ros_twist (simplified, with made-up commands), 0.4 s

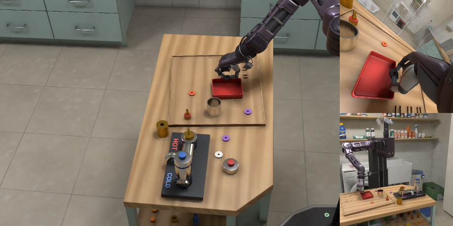R 257 -512 52, 0 0 -100, 75 -66 0, 11, tips 14 22 91, 15 54 92, 5 38 53, -8 35 48, -18 34 43. Base. Camera 885 755 1319, -21 -67 -72, -93 35 -6

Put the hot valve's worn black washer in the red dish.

twist: {linear: {x: 0.007, y: 0.013, z: -0.006}, angular: {x: 0.00, y: 0.00, z: 0.01}}
gripper: {position: 0.000}
thumb: {thumb_x: 0.000, thumb_y: 0.000, thumb_z: 0.000}
index: {index_x: 0.000, index_y: 0.000, index_z: 0.000}
middle: {middle_x: 0.000, middle_y: 0.000, middle_z: 0.000}
ring: {ring_x: 0.000, ring_y: 0.000, ring_z: 0.000}
little: {little_x: 0.000, little_y: 0.000, little_z: 0.000}
cmd_vel: {linear: {x: 0.000, y: 0.000}, angular: {z: 0.000}}
